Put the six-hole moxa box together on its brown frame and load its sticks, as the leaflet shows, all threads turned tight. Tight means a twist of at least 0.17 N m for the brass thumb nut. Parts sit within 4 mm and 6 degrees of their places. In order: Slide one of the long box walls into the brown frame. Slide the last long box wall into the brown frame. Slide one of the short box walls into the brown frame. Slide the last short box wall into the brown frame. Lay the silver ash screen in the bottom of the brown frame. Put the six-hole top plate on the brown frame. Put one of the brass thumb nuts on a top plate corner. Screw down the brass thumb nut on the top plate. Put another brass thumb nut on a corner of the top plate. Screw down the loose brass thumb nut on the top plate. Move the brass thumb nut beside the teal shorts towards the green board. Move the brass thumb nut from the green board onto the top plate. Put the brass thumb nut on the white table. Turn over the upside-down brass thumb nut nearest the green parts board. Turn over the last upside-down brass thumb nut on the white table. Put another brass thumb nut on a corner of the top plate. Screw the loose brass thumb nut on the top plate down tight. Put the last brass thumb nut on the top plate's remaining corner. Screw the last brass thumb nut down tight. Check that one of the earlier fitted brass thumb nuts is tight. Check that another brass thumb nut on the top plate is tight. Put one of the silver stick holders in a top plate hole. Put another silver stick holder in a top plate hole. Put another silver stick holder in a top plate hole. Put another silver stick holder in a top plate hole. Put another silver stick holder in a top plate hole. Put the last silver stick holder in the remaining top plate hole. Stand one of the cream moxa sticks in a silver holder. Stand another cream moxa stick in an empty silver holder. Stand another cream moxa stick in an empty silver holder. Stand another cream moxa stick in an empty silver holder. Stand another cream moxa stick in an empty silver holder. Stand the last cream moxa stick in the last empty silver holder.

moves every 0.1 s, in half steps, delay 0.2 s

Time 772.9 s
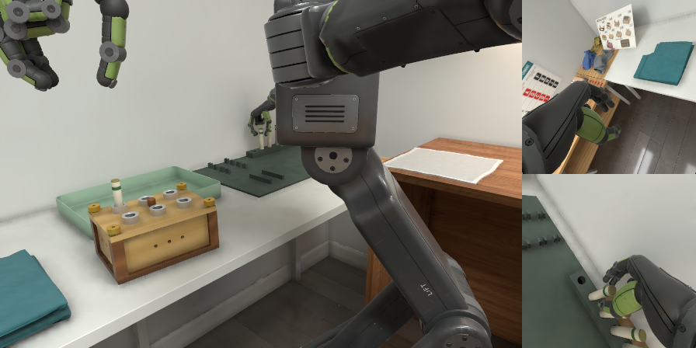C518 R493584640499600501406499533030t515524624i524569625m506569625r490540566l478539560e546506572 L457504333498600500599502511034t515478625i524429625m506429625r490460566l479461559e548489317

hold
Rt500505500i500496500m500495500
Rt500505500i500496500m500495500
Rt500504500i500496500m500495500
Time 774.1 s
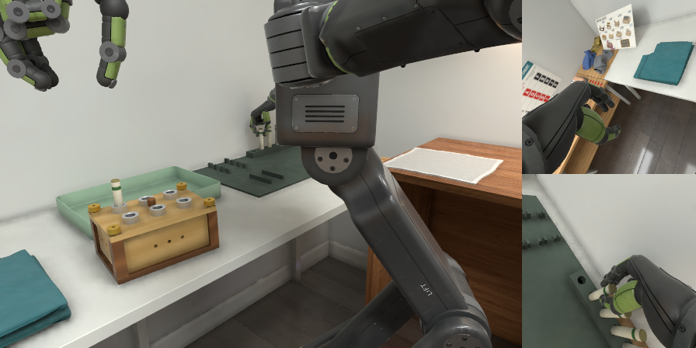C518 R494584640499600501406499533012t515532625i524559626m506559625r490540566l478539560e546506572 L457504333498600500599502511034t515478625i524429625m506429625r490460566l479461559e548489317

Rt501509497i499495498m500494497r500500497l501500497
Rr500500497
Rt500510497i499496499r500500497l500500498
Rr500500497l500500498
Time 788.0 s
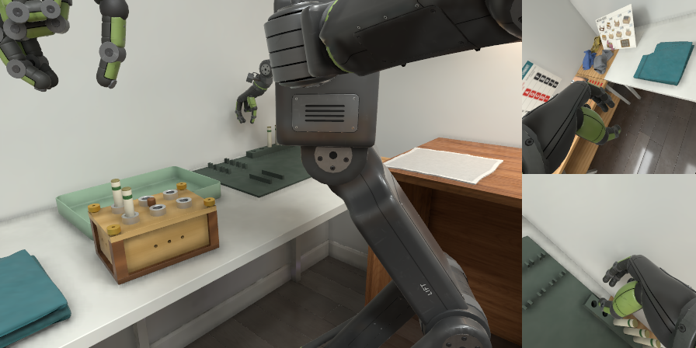C518 R482566625497600500419498558029t515525624i524569625m506569626r490540566l479539560e562499568 L457504333498600500599502511034t515478625i524429625m506429625r490460566l479461559e548489317

R565516573502510499500
R553516559502508499500
R540516541502506499500
R519510520502504499500
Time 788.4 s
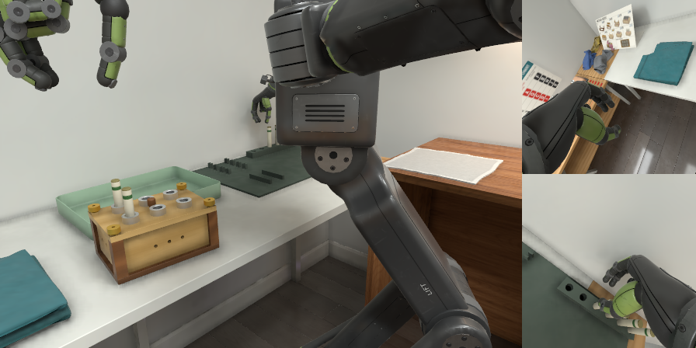C518 R499571644498600501424498566029t514525624i524569625m506569626r490540566l479539560e558501570 L457504333498600500599502511034t515478625i524429625m506429625r490460566l479461559e548489317

hold
hold
hold
hold
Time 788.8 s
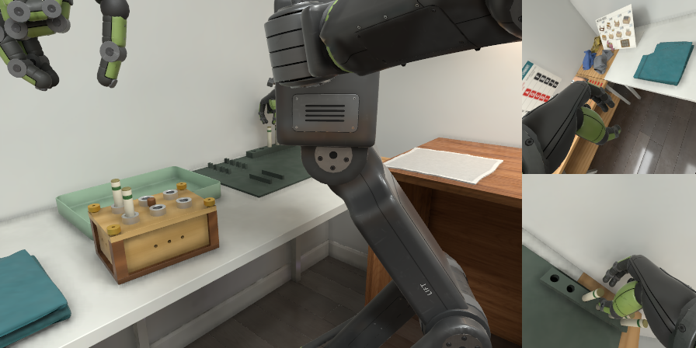C518 R503573648498600501426498567029t515525624i524569625m506569626r490540566l479539560e556502570 L457504333498600500599502511034t515478625i524429625m506429625r490460566l479461559e548489317

hold
R496498497
R496500495
hold
R496498497
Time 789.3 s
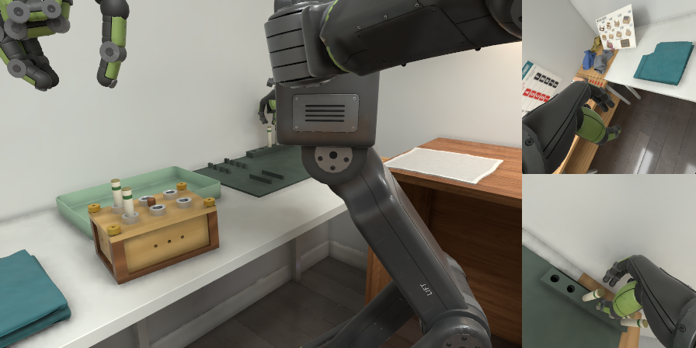C518 R503573648498600502426498567029t515525624i524569625m506569626r490540566l479539560e557502570 L457504333498600500599502511034t515478625i524429625m506429625r490460566l479461559e548489317

hold
hold
R497508499498500501500
R496518500
R496526500
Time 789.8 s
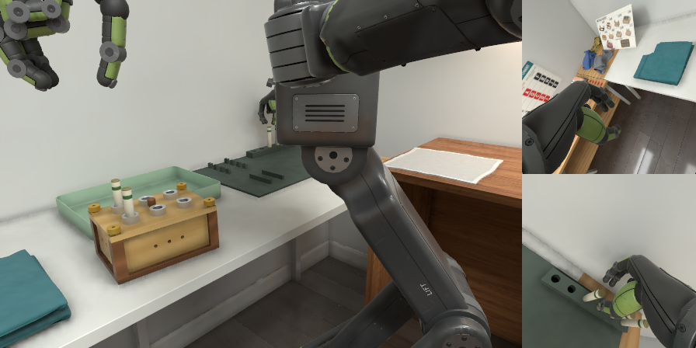C518 R502573648498600501426498567029t515525624i524569625m506569626r490540566l479539560e557502570 L457504333498600500599502511034t515478625i524429625m506429625r490460566l479461559e548489317

R498532501
R499536498
R499532498
R497518499
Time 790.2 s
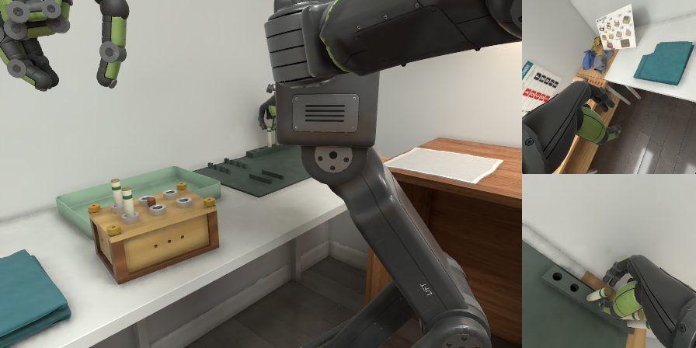C518 R502580648498600501426498567029t515525624i524569625m506569626r490540566l479539560e553503571 L457504333498600500599502511034t515478625i524429625m506429625r490460566l479461559e548489317

hold
R499498498
Rt500504501i500495500m500495500
hold
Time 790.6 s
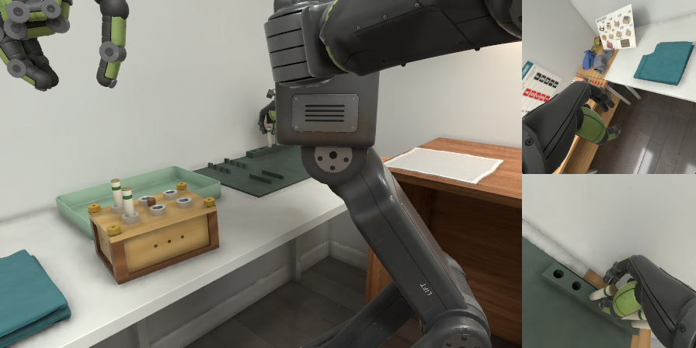C518 R502584648498600501426498568029t515525624i524569625m506569626r490540566l479539560e550504571 L457504333498600500599502511034t515478625i524429625m506429625r490460566l479461559e548489317

Rt500504500i500495500m500494500
Rt500506500i500495500m500494500
Ri500495500m500494500
Rt500505500i500495500m500494500
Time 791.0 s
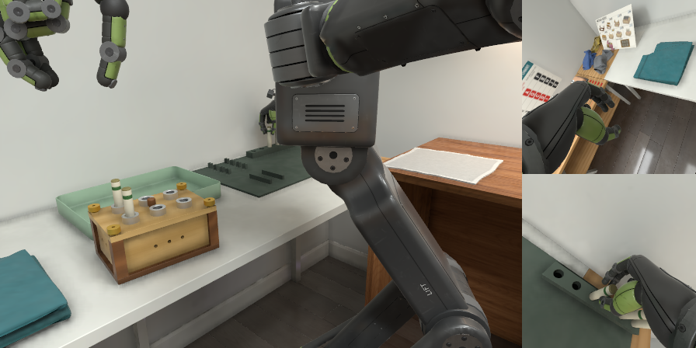C518 R502584648498600501426498568020t515529625i524564625m506563626r490540566l479539560e551504571 L457504333498600500599502511034t515478625i524429625m506429625r490460566l479461559e548489317

Rt500501500i500495500m500499500
Ri500495500m500500499
Ri500494500
Rt501507498i499499499m500496498
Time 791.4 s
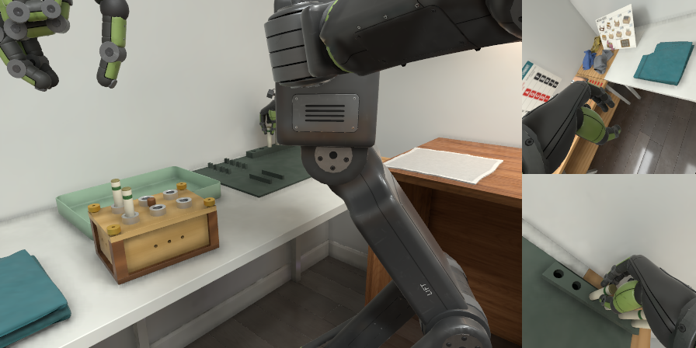C518 R502584648498600501426498568013t515531625i524557626m506560626r490540566l479539560e551504571 L457504333498600500599502511034t515478625i524429625m506429625r490460566l479461559e548489317

Rt501512497i499498498m500494498r500501498l500500498
Rt501511497r500500497l501500497
Ri499496498r500500497
Rm499494498r500500497l501501497
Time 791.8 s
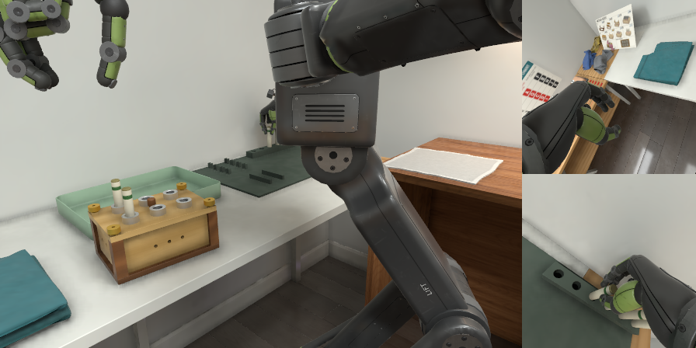C518 R502584648498600501426498568011t515533625i524557625m507559625r490540565l479539558e551504571 L457504333498600500599502511034t515478625i524429625m506429625r490460566l479461559e548489317

Rt501510497r500500497
Ri499496499r500500497l500500498
Rm500494498r500500497l500500498
R497494499m500493498l500500498
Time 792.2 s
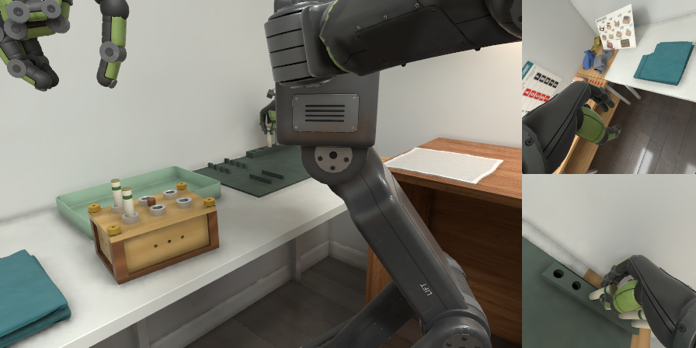C518 R502584648498600501426498568010t515533625i524557625m506559626r490540561l479540555e551504571 L457504333498600500599502511034t515478625i524429625m506429625r490460566l479461559e548489317

R497478499t501510497r500501497l500501498
R496458495i499495498m500493497l500501498
R481452485t500511497
R464456468499498498500r500501499l500501499
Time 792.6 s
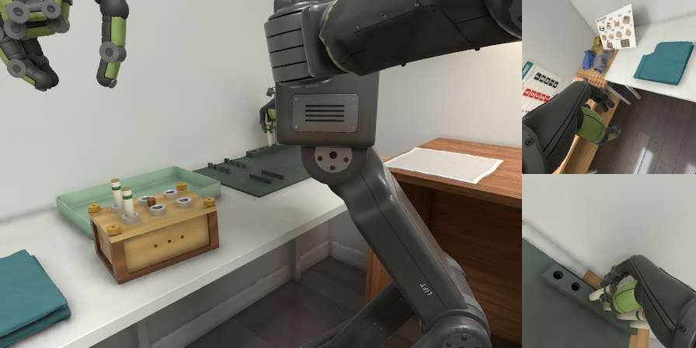C518 R502581648498600501426498567010t515533625i524557625m506559626r490541558l479540552e552504571 L457504333498600500599502511034t515478625i524429625m506429625r490460566l479461559e548489317

R444464449t500512497
R431470436500498500500t500513496r499501499e524494495
R427476429r499501499e518498496
R427478424m500493497e511498499
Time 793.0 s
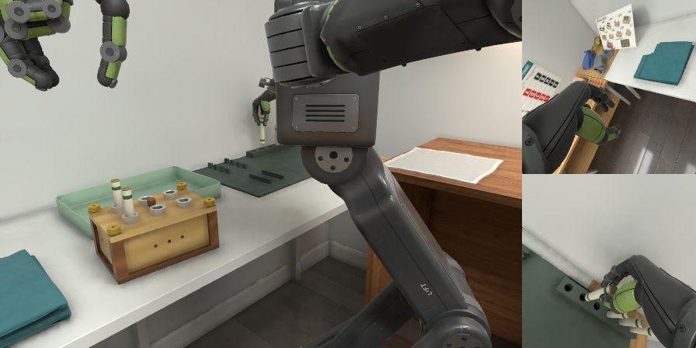C518 R493572639498600500425498566010t515533625i524556625m506559626r490542557l478542551e558501570 L457504333498600500599502511034t515478625i524429625m506429625r490460566l479461559e548489317

R432480420500498500500r500501499e504498498
R434480419
R439482416
R440484414
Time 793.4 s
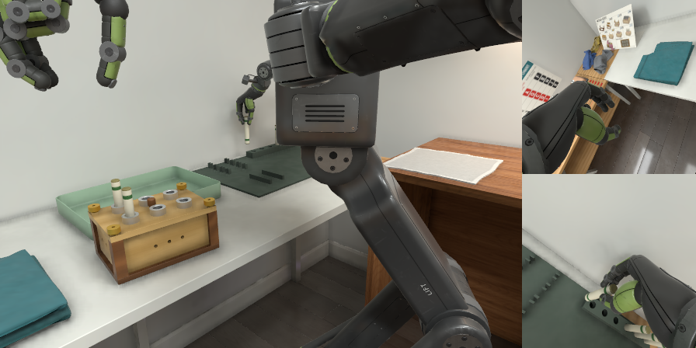C518 R478567622498600501424498565010t515533625i524557625m507559626r490543556l478542551e560500569 L457504333498600500599502511034t515478625i524429625m506429625r490460566l479461559e548489317

R444486414497498499500
R445486411
R449486409500498500500
R452486408500498500500
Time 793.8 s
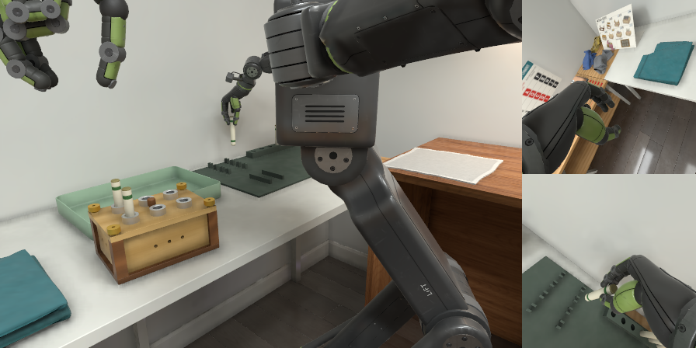C518 R466564603498600500423499564010t515533625i524557625m507559626r490543556l478542551e558500570 L457504333498600500599502511034t515478625i524429625m506429625r490460566l479461559e548489317

R453486405
R455486404500498500500
R460488404m499492496
R461488403
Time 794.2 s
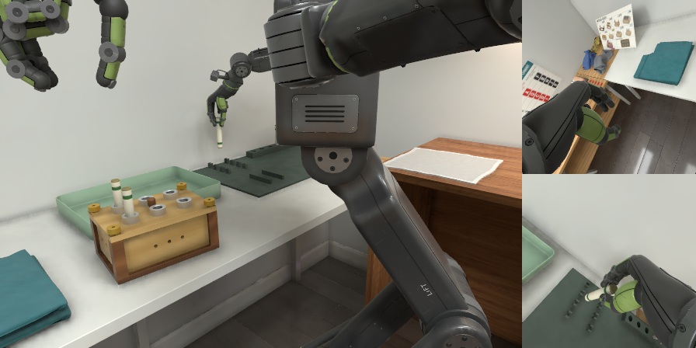C518 R455561582498600500423499563010t515533625i524557625m507559626r490543556l478542551e552501571 L457504333498600500599502511034t515478625i524429625m506429625r490460566l479461559e548489317

R463490402497498499500
R466490403e436502505
R468490402500498500500e430498503
R468488402
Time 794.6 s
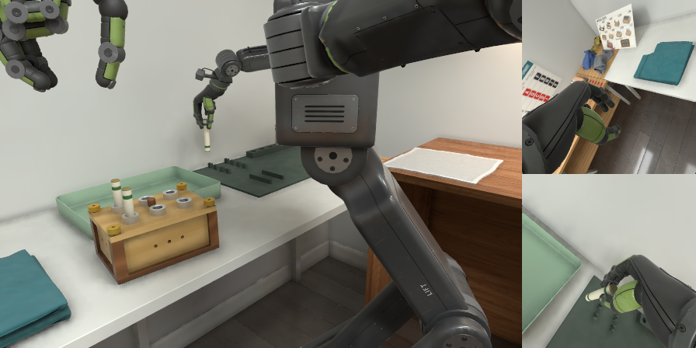C518 R448559561498600499422499562010t515533625i524557625m506559625r490543556l478542551e542503573 L457505333498600500599502511034t515478625i524429625m506429625r490460566l479461559e548489317

R471490401
R472490398499498498500
R475492399
R477492400500498500500
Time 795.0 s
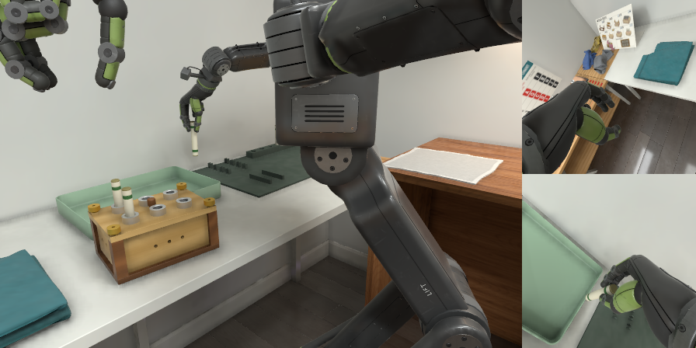C518 R441556536498600499421499562010t515533625i524557625m506559625r490543556l478542551e520504571 L457505333498600500599502511034t515478625i524429625m506429625r490460566l479461559e548489317

R479490399e405502466
R480492401e403498456
R481492398500498500500e403500447
R484492399499498498500e408506440
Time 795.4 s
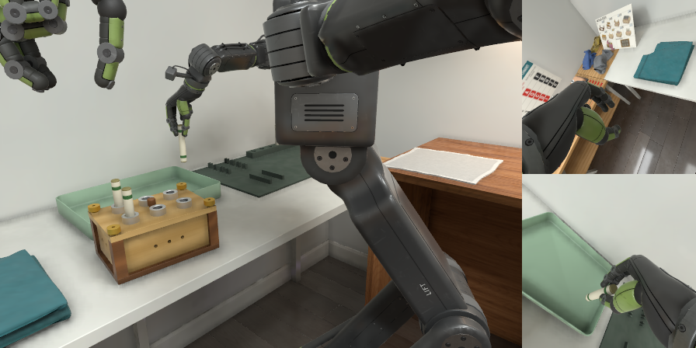C518 R437555516498600499421499561010t515533625i524557625m506559625r490543556l478542551e504505566 L456505333498600500599502511034t515478625i524429625m506429625r490460566l479461559e548489317

R484490399e412500434
R486494398498498501500e417486427
R486494400e420464419
R488492399e428442408
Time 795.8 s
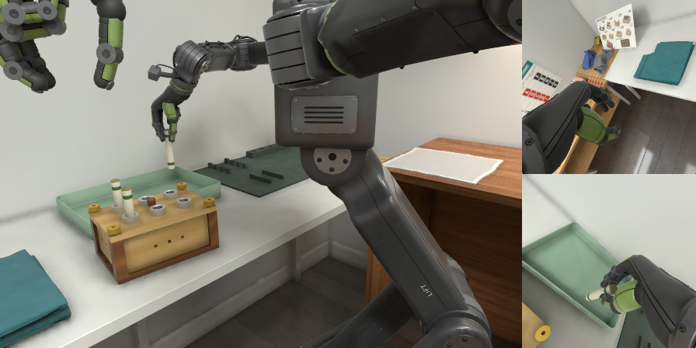C518 R433554493499600498420500560010t515533625i524557625m506559625r490543556l478542551e483506553 L456505333498600500599502511034t515478625i524429625m506429625r490460566l479461559e548489317

R491496400e438446406 Le501496502
R491494400500498500500e447452401
R491494400e455468399
R493500403e463494402
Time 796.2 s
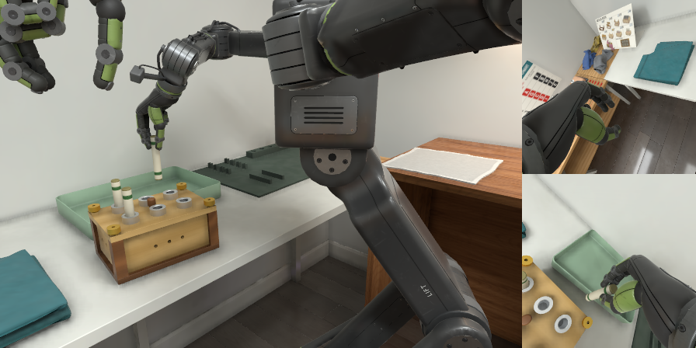C518 R431553470499600498420500560010t515533625i524557625m506559625r490543556l478542551e467496533 L456505333498600500599502511034t515478625i524429625m506429625r490460566l479461559e548489317

R496502419e475506426
R499504443498498501500t499512496i499496499m500491496e484508445
R500502473
R499500494
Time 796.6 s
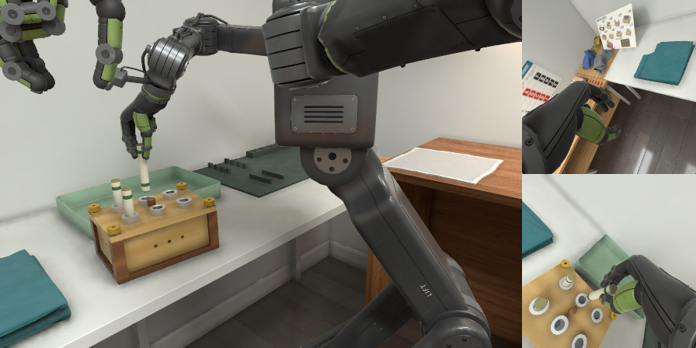C518 R429553450500600498419501559010t515533625i524557625m506559625r490543556l478542551e459493513 L456505332498600500599502511034t515478625i524429625m506429625r490460566l479461559e548488317

hold
hold
hold
R503498501
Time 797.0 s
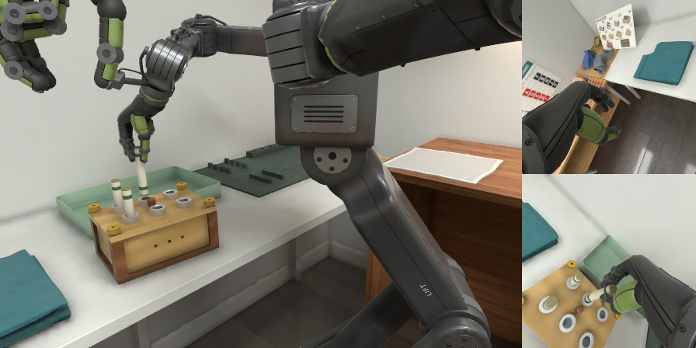C518 R429554448499600498419500559010t515533624i524556625m507559625r490543556l478542551e459493510 L456505333498600500599502511034t515478625i524429625m506429625r490460566l479461559e548488317

R504500503
R506504504501500502500
R506508504504500503500
R504510503
R503512501
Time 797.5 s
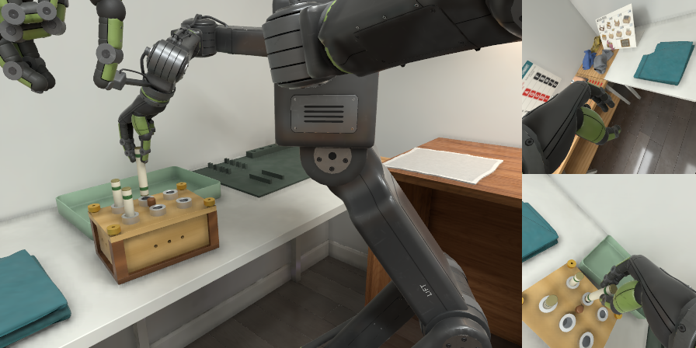C518 R429554448499600498419500559010t514533624i524556625m507559625r490543556l478542551e459494510 L456505333498600500599502511034t515478625i524429625m506429625r490460566l479461559e548488317

R503514501
R501512502
R501506502
hold
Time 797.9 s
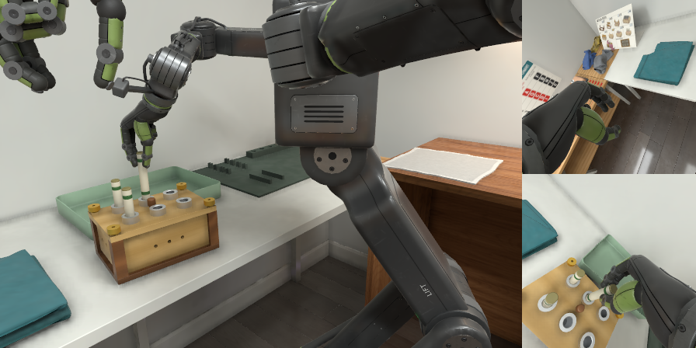C518 R430557448498600500419499559010t514533624i524556625m507559625r490543556l478542551e458495509 L456505333498600500599502511034t515478625i524429625m506429625r490460566l479461559e548488317

hold
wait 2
R502498504
R503498505
hold
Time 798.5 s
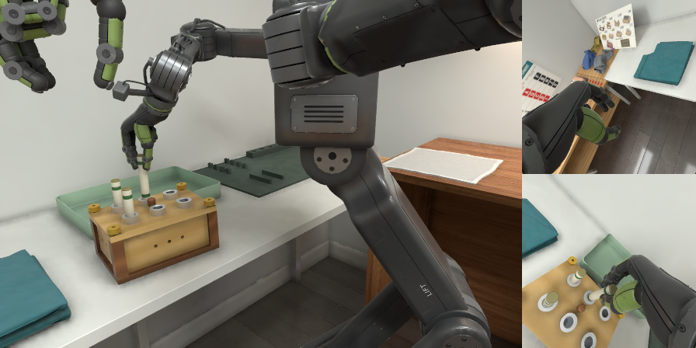C518 R430558448498600500419499559010t514533624i524556625m507559625r490543556l478542551e458496509 L456505333498600500599502511034t515478625i524429625m506429625r490460566l479461559e548488317

hold
R504514503t501513497i499497499
R503530501
R501538502
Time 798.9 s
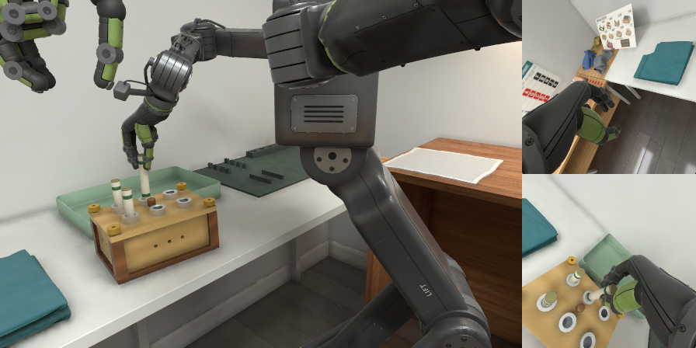C518 R430559449498600500419499559010t515532625i524556625m507559625r490543556l478542551e458497509 L456505333498600500599502511034t515478625i524429625m506429625r490460566l479461559e548488317

R501540502
R501532502e498514492
R501522502
R501510502
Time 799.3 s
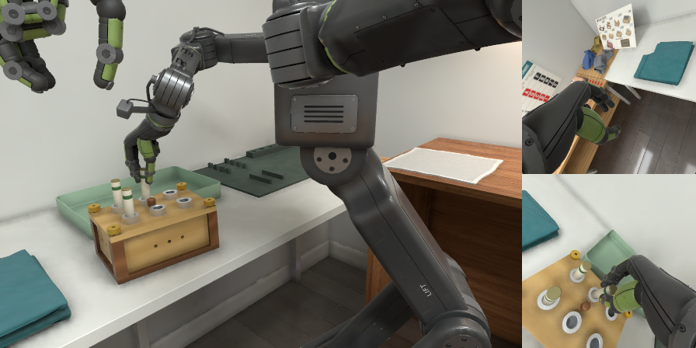C518 R430567449498600500419499559010t515533625i524556625m507559625r490543556l478542551e458501508 L456505333498600500599502511034t515478625i524429625m506429625r490460566l479461559e548488317

hold
hold
R502498504t500506498i499498499m499495498
R502496504t500499500i500499500m500499500
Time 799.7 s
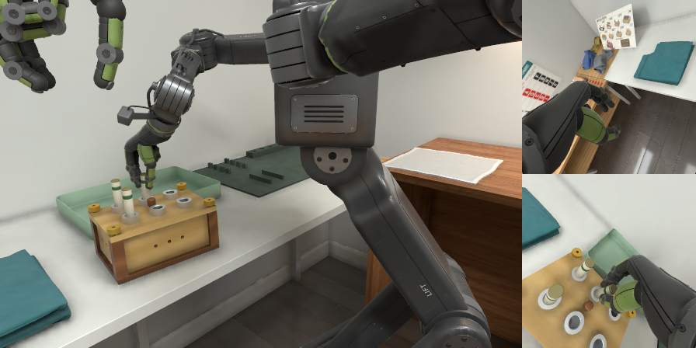C518 R430569448498600500419499559010t515533625i524557625m507559625r490543556l478542551e458502508 L456505333498600500599502511034t515478625i524429625m506429625r490460566l479461559e548488317

R501496502t500498500i500502500m500502500
Rt500496500i500505500m501504500
Rt500493500i501511500m500510500r500499502l500499501
Rt500494499i500510500r500498506l501497503
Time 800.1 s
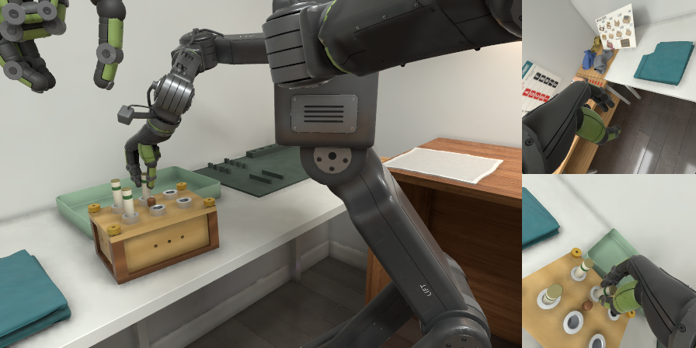C518 R430569449498600500419499559014t515530625i524558625m507560626r490543556l478542551e458502508 L456505333498600500599502511034t515478625i524429625m506429625r490460566l479461559e548488317

Rt500497499i500506500m499505499r500499504l501498505
Rt500500499l500499503
R501482502t500501500i499500500m500499500r500499505l500500502
R501454502t500499500i499501500m500501500r500499505l500500502
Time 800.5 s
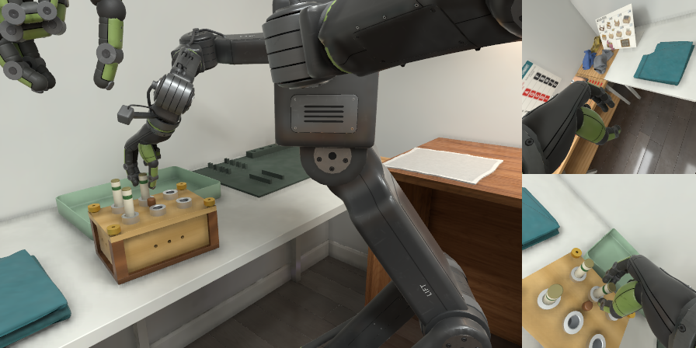C518 R430569449498600500419499559029t515524624i524568625m507569625r490541560l479539555e458501508 L456505333498600500599502511034t515478625i524429625m506429625r490460566l479461559e548488317

R504450527500502500500t500499500
R508464565500504500500i500501500m500501500r500500502l501500502e516472559
R511480595498504501500e527478582
R514490605500504500500l501500502e535486594
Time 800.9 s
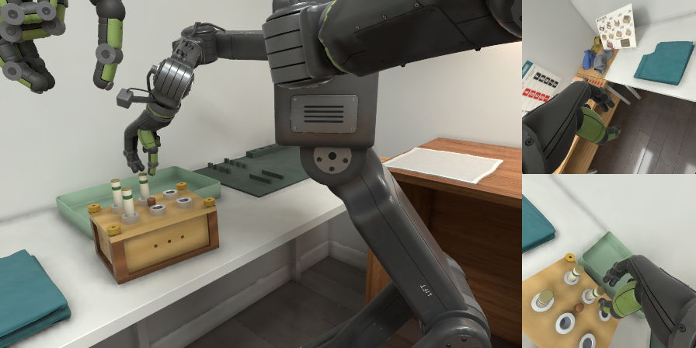C518 R431561452498600500420498559030t515524624i523569625m506569625r490540565l478539557e458498511 L456505332498600500599502511034t515478625i524429625m506429625r490460566l479461559e548488317

R515496608499506498500e543492592
R514498607499506498500l500500501e551490591
R516502606500506500500e558494585
R518498605500506500500
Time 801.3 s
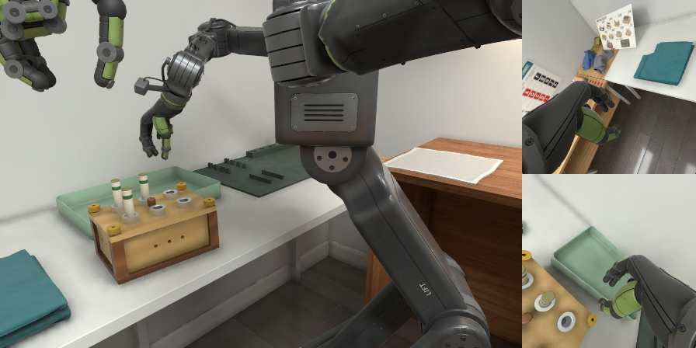C518 R433559475498600499422499562030t515524624i524569625m507570625r490540566l479539559e466494531 L456505333498600500599502511034t515478625i524429625m506429625r490460566l479461559e548488317

R519498607502506499500
R521502606502506499500
R521502606500506500500e589498572
R521502606500504500500e593498563
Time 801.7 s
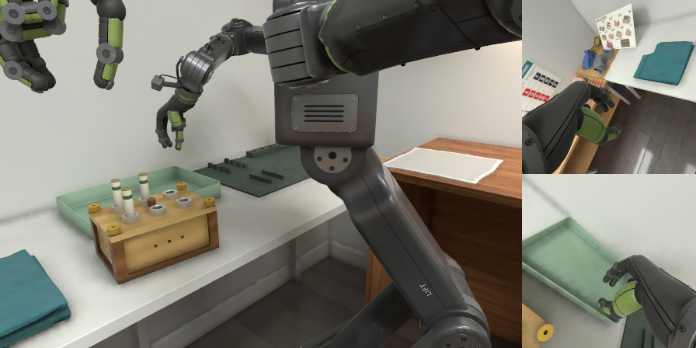C518 R437559502498600499425499566030t515524624i524569625m507570625r490540566l479539559e486494554 L456505333498600500599502511034t515478625i524429625m506429625r490460566l479461559e548488317

R522500605500506500500e596504555
R524500604500506500500e599506547
R526504603500506500500
R527504605500506500500
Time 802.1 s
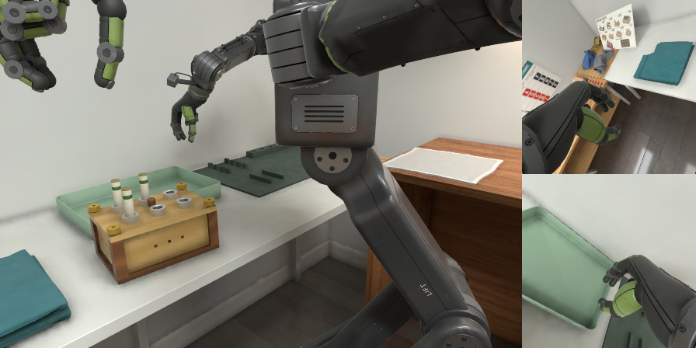C518 R441559522497600499427499569030t515524624i524569625m507570625r490540566l479539559e502494565 L457505333498600500599502511034t515478625i524429625m506429625r490460566l479461559e548488317

R527504605500506500500
R529502604500506500500
R531504603502508499500
R531504600502508499500
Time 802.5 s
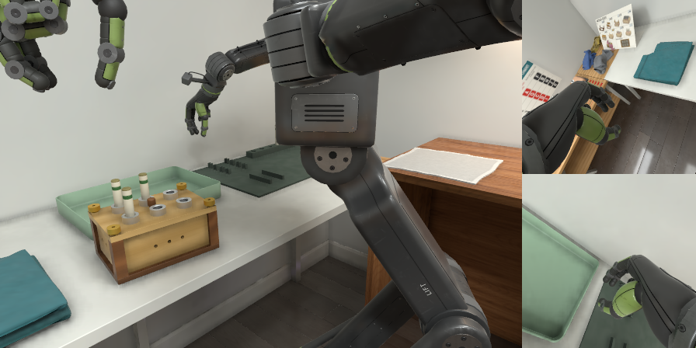C518 R447560545497600499430499572030t515524624i524569625m507570625r490540566l479539559e524497572 L457505333498600500599502511034t515478625i524429625m506429625r490460566l479461559e548488317

R534504601500506500500
R535504599500506500500
R536504600500508500500
R538504600500508500500
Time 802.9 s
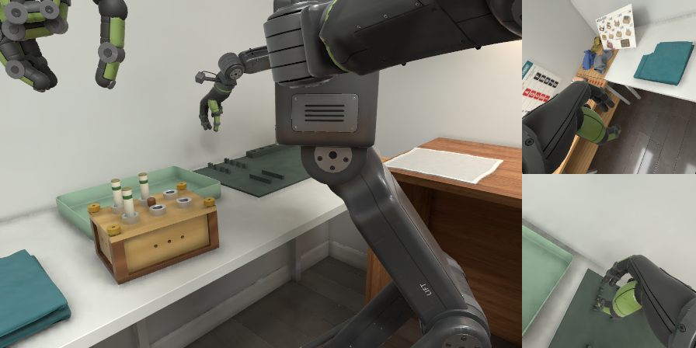C518 R454561568497600499434499575030t515524624i524569625m507570625r490540566l479539559e542501573 L457505333498600500599502511034t515478625i524429625m506429625r490460566l479461559e548488317

R541506598500508500500
R542506595500506500500e540512487
R545506596502506499500e534516488
R546506593502508499500
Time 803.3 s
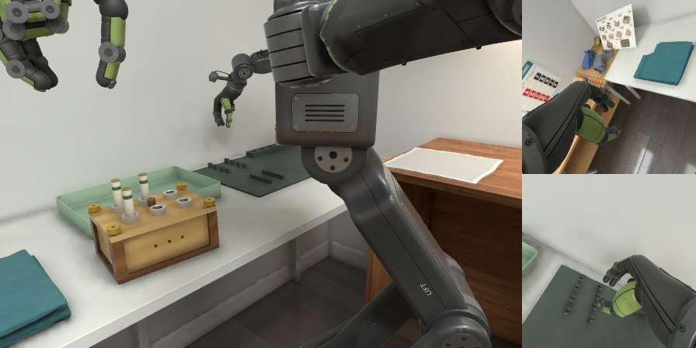C518 R463562590497600499439499579030t515524624i524569625m507570625r490540566l479539559e554503571 L457505333498600500599502511034t515478625i524429625m506429625r490460566l479461559e548488317

R548506592500508500500
R551508591500508500500
R555508589502508499500
R557508588502508499500
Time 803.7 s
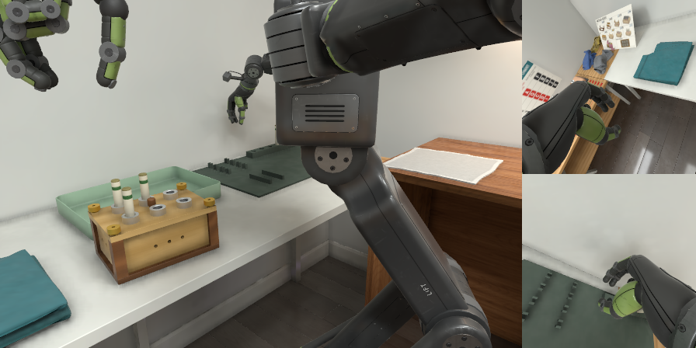C518 R473564611497600500443499582030t515524624i524569625m507570625r490540566l479539559e561505569 L457504333498600500599502511034t515478625i524429625m506429625r490460566l479461559e548488317

R558508587500508500500
R561508584501508502500e504506498
R564510580502508499500e501508497
R567510578502510499500
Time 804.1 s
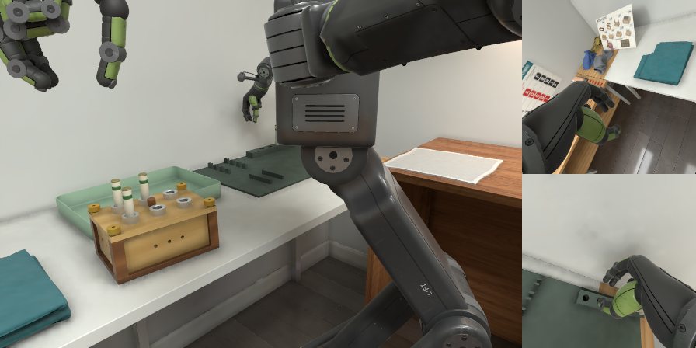C518 R486566631497600500448499585030t515524624i524569625m507570625r490540566l479539559e563505568 L457504333498600500599502511034t515478625i524429625m506429625r490460566l479461559e548488317

R566510575500510500500
R571516572499508498500
R563516560502506499500
R549516545502506499500
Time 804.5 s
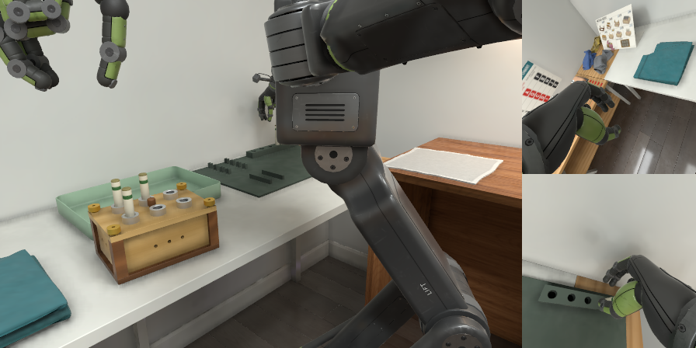C518 R502569648497600500454499589030t515524624i524569625m507570625r490540566l479539559e561505569 L457504333498600500599502511034t515478625i524429625m506429625r490460566l479461559e548488317

R528512526502504499500
R509504509
hold
hold
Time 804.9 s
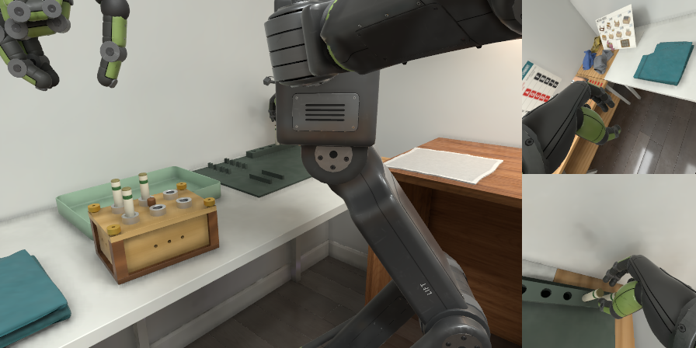C518 R512573657498600500457499590030t515524624i524569625m507570625r490540566l479539559e556504570 L457504333498600500599502511034t515478625i524429625m506429625r490460566l479461559e548488317

hold
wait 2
R494498496
hold
R496496497
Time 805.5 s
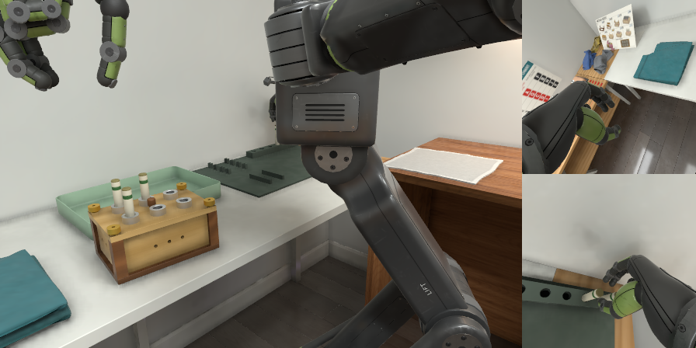C518 R512573657498600501457498590030t515524624i524569625m507570625r490540566l479539559e556504570 L457504333498600500599502511034t515478625i524429625m506429625r490460566l479461559e548488317

hold
hold
R496508497
R494520496
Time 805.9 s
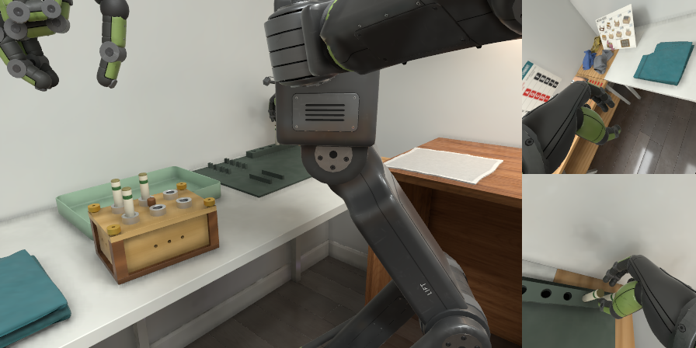C518 R511573657498600501457498590030t515524624i524569625m507570625r490540566l479539559e556504570 L457504333498600500599502511034t515478625i524429625m506429625r490460566l479461559e548488317

R494528496
R496534497
R499534498
R499532498
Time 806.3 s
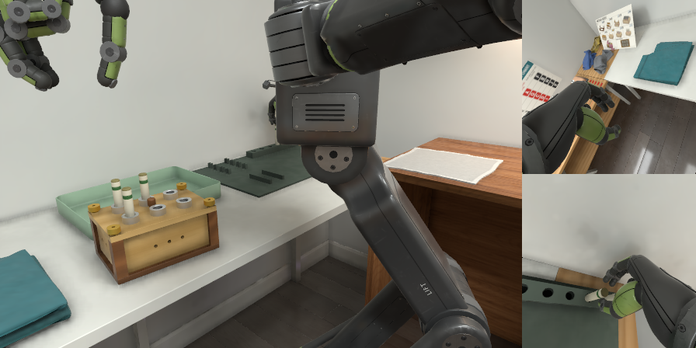C518 R510577656498600501457499590030t515524624i524569625m507570625r490540566l479539559e554504571 L457504333498600500599502511034t515478625i524429625m506429625r490460566l479461559e548488317

R497518499
R497504499
hold
Rt500504500i500496500m500495500
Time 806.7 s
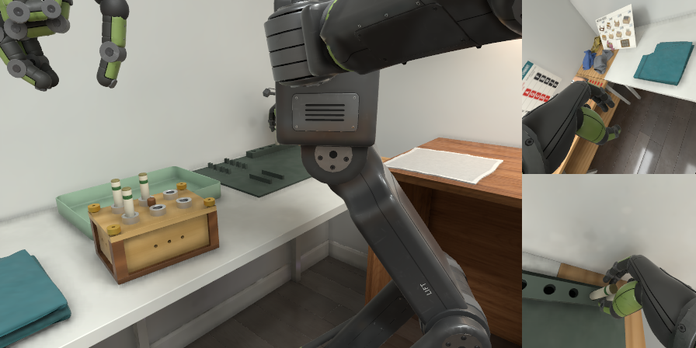C518 R510584656498600501457499590030t515524624i524569625m507570625r490540566l479539559e549504572 L457504333498600500599502511034t515478625i524429625m506429625r490460566l479461559e548488317

hold
Rt500504500i500496500m500495500
Rt500504500i500496500m500495500
Ri500496500m500495500
